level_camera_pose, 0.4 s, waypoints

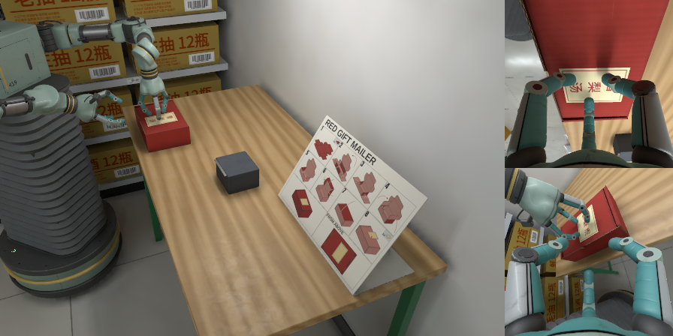R -481 665 1270, 66 49 57, -22 85 -47, 68, tips 0 -43 147, 36 21 147, -36 21 147. L -368 726 1392, 3 100 1, 62 -3 78, 45, tips 0 31 146, 26 -16 146, -26 -15 147. Base. Camera 828, 0 58 82, 100 0 0
R380666567566549557478585453068t500500500i500500500m500500500 L408682598503600501562497578045t500500500i500500500m500500500 B500500500

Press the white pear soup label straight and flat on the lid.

R380666567566549557478585453089t500490500i509505500m491505500 L407686598502600501560498580045i500500501
